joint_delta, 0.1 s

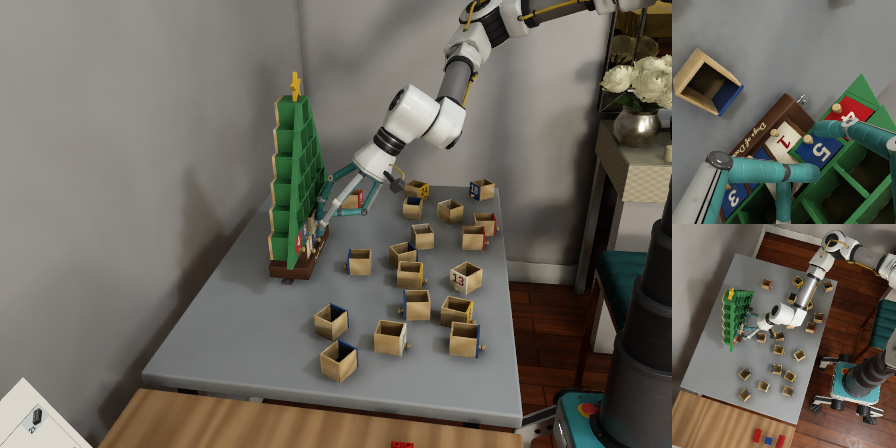R joints 72 33 -106 102 29 -58 82, 678 -45 101, 58 11 -81, 79 16 59, 58, tips 0 30 179, 33 19 200, -33 18 200. Torso joints 448. Camera 515 976 653, 12 -88 -47, -99 -12 -5

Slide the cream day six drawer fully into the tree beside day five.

R502494503481509511490501t500500500i500500500m500500500
